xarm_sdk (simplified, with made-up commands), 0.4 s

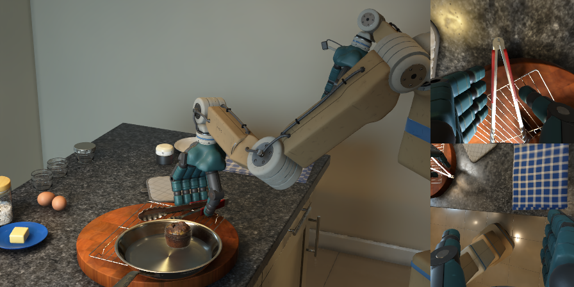R 623 7 281, -1 42 -91, 73 -62 -30, 156, tips 0 -96 181, 43 93 184, 14 93 184, -14 93 184, -43 93 184. L 487 518 81, -1 10 -99, -98 -20 -1, 61, tips 0 45 180, 43 -41 184, 14 -41 184, -14 -41 184, -43 -41 184. Camera -1079 1159 908, 86 -37 -36, -39 -92 2
right.set_servo_cartesian([622.8, 7.0, 280.9, -161.9, -17.4, 43.9])
right.set_gripper_position(850)
right.move_thumb(0.0, -95.8, 180.6)
right.move_index(42.7, 92.9, 183.7)
right.move_middle(14.2, 92.9, 183.7)
right.move_ring(-14.2, 92.9, 183.7)
right.move_little(-42.7, 92.9, 183.7)
left.set_servo_cartesian([487.0, 518.3, 80.5, -179.6, 6.0, -78.2])
left.set_gripper_position(331)
left.move_thumb(0.0, 45.3, 180.2)
left.move_index(42.7, -41.4, 183.8)
left.move_middle(14.2, -41.4, 183.8)
left.move_ring(-14.2, -41.4, 183.8)
left.move_little(-42.7, -41.4, 183.8)

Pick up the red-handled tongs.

right.set_servo_cartesian([622.6, 6.9, 280.9, -161.9, -17.5, 43.9])
left.set_servo_cartesian([487.0, 518.1, 80.6, -179.6, 6.0, -78.2])
left.set_gripper_position(243)
left.move_thumb(0.0, 34.3, 180.2)
left.move_index(42.7, -36.4, 183.8)
left.move_middle(14.2, -36.4, 183.8)
left.move_ring(-14.2, -36.4, 183.8)
left.move_little(-42.7, -36.4, 183.8)
